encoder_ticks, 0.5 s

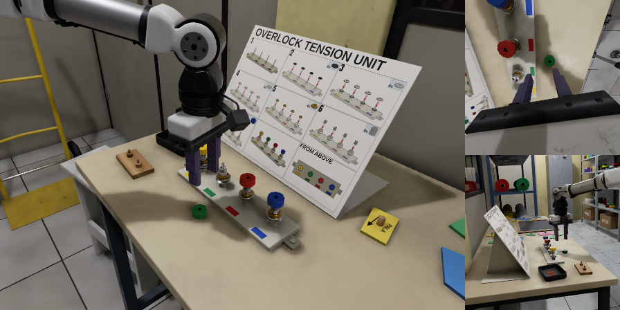R joints -57 101 100 105 81 77 -153, 732 44 89, 0 -1 -100, -96 -28 0, 40. Torso joints 597. Camera 478 -342 417, 54 65 -54, 78 -62 3
1402,3203,3183,3245,2971,2929,310,40,597

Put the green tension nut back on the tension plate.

1401,3176,3225,3282,3014,2895,284,40,597
